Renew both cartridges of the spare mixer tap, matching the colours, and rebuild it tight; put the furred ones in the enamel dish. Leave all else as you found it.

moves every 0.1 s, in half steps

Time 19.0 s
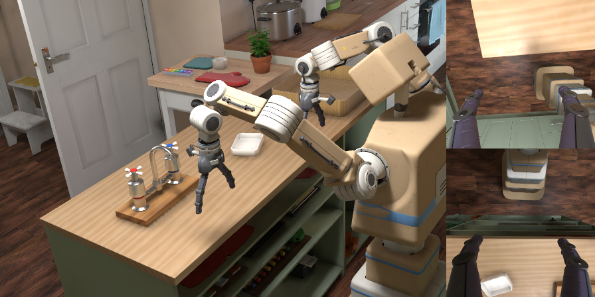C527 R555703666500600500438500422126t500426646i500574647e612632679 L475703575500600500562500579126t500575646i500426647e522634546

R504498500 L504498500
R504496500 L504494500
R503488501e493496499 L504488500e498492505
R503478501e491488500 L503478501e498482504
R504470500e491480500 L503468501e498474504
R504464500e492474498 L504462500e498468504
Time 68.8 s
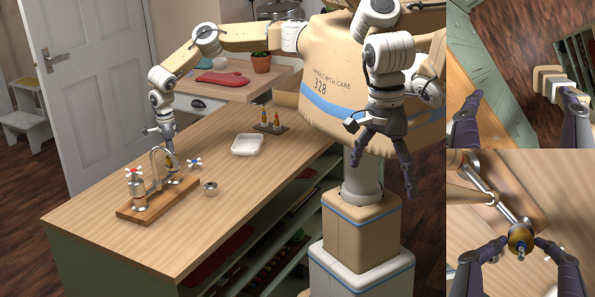C527 R432723678500600500476500597043t500470645i500530646e477624693 L562633468498600499451500587126t500575646i500426647e608567501

R503498501500514500500i500502500
R503498501500542500500
R504498500500574500500
R504496500500598500500
R503496501501610502500t500499501
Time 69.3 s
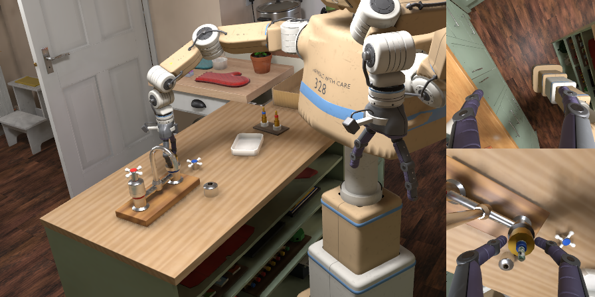C527 R432723678500600500524500597047t500468645i500532646e477626694 L562633468498600499451500587126t500575646i500426647e608567501

R503498501501614502500
R504498500500614500500
R504496500500616500500
R503496501500614500500
R503496501500614500500
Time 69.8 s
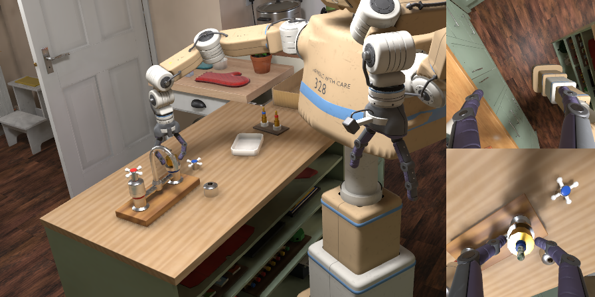C527 R432723678500600500596500528048t500467646i500532646e478630695 L562633468498600499451500587126t500575646i500426647e608567501

R504498500500614500500
R504498500500616500500
R504496500500614500500
R504496500500614500500
R503496501500612500500e497502490
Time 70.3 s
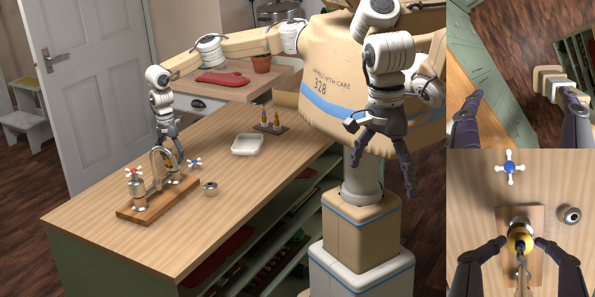C527 R432723678500600500571500430048t500467646i500532646e479633695 L562633468498600499451500587126t500575646i500426647e608567501

R503496501500612500500
R503496498500614500500e501498493
R504498500500612500500
R503496501500612500500e498500492
R505498502500612500500
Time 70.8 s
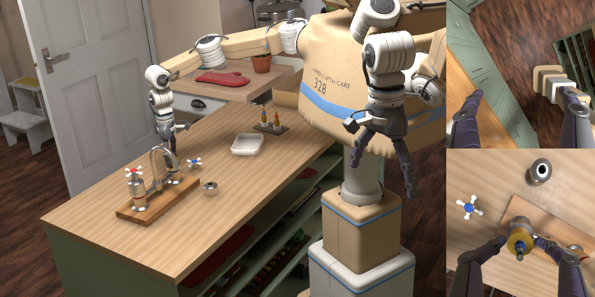C527 R432723678500600500476500403048t500467646i500532646e479633695 L562633468498600499451500587126t500575646i500426647e608567501

R504496500500614500500e499500494
R504496500500614500500
R502496499500614500500e500500491
R504498500500614500500e499498494
R503496501501606502500
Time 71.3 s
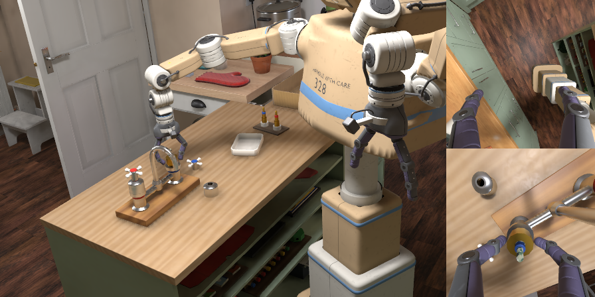C527 R432723678500600500404500473048t500467646i500532646e479633695 L562633468498600499451500587126t500575646i500426647e608567501

R503496501500588500500e499500494
R505498502500560500500
R504496500500526500500
hold
hold
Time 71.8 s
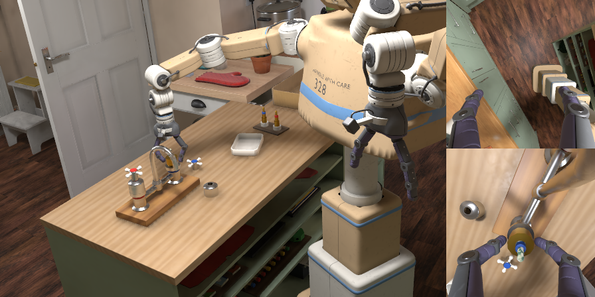C527 R432723678500600500402500518048t500467646i500532646e479634695 L562633468498600499451500587126t500575646i500426647e608567501

hold
Rt500506500i500496501
hold
Rt500506499i500495500
Rt500501500i500494500
Ri500494500
Rt500515495i500479493
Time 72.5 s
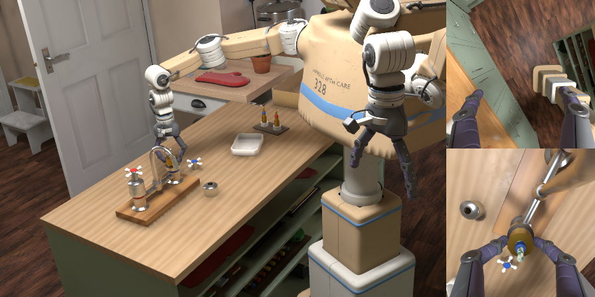C527 R432723678500600500402500517038t500472646i500527647e479634695 L562633468498600499451500587126t500575646i500426647e608567501

Rt500531487i500460480
Rt500541478i500448465
R504496500500486500500t500539479
R503496501500458500500t500539479i500448466
R503494501500428500500
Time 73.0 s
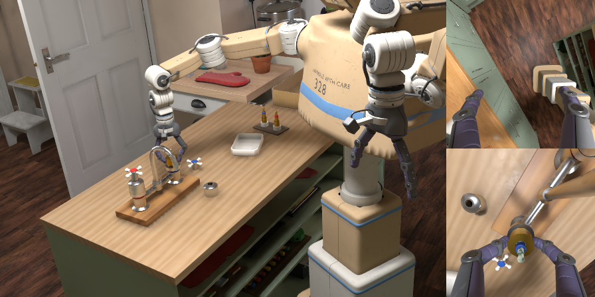C527 R432723678501600500400501496034t500475645i500525646e478633695 L562633468498600499451500587126t500575646i500426647e608567501

R503494501498404501500e497484495
R503494501498392501500
R502494499501384502500
R502494499501386502500
R502494499500386500500
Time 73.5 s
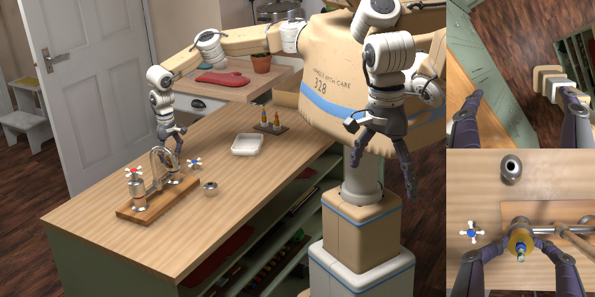C527 R432723678500600500449500414034t500475645i500525646e478630695 L562633468498600499451500587126t500575646i500426647e608567501

R502494499500386500500
R502494499500384500500
R502494499500384500500e492480486
R503494498500384500500
R503494498501386502500
